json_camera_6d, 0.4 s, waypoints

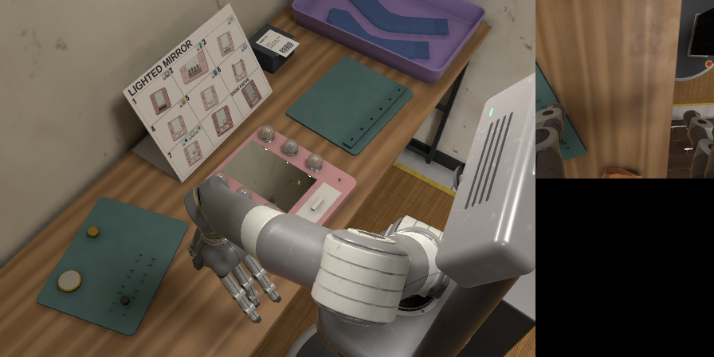R -97 207 1239, 1 58 81, 75 54 -39, 152, tips 0 -91 176, 30 124 158, 0 91 178, -30 122 159. Base. Camera 1270, 0 -58 -81
{"arm": {"position": [-0.097, 0.207, 1.239], "rotation": [0.662, -0.612, 0.432, 0.749, 0.536, -0.388], "gripper": 0.152, "thumb": [0.000, -0.091, 0.176], "index": [0.030, 0.124, 0.158], "middle": [0.000, 0.091, 0.178], "ring": [-0.030, 0.122, 0.159]}, "base": [0.000, 0.000, 0.000]}

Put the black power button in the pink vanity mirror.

{"arm": {"position": [-0.129, 0.209, 1.238], "rotation": [0.606, -0.650, 0.459, 0.796, 0.490, -0.355], "gripper": 0.131, "thumb": [0.000, -0.077, 0.176], "index": [0.030, 0.125, 0.157], "middle": [0.000, 0.074, 0.178], "ring": [-0.030, 0.125, 0.157]}, "base": [0.000, 0.000, 0.001]}
